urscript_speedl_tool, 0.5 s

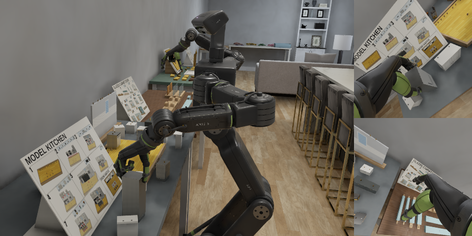R -20 277 2035, -1 100 1, -95 -1 32, 96, tips 15 -12 123, 24 105 124, 6 106 125, -10 40 66, -21 39 60. L -121 482 987, 0 100 0, 94 0 -34, 55, tips 15 -10 125, 23 -79 125, 6 -79 125, -10 -40 60, -21 -40 55. Base. Camera 598, 1 28 96, 100 -4 0

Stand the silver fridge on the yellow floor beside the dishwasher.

speedl(in_tool([0.001, 0.000, 0.000, 0.00, 0.00, 0.00]), a=5) # right
rq_move(0) # right
set_thumb([0.000, 0.000, 0.000]) # right
set_index([0.000, 0.000, 0.000]) # right
set_middle([0.000, 0.000, 0.000]) # right
set_ring([0.000, 0.000, 0.000]) # right
set_little([0.000, 0.000, 0.000]) # right
speedl(in_tool([-0.001, 0.000, -0.123, 0.00, 0.00, 0.00]), a=5) # left
rq_move(150) # left
set_thumb([0.000, 0.000, 0.000]) # left
set_index([0.000, 0.000, 0.000]) # left
set_middle([0.000, 0.000, 0.000]) # left
set_ring([0.000, -0.002, -0.003]) # left
set_little([-0.002, -0.002, -0.007]) # left
set_base([0.000, 0.000, 0.000])
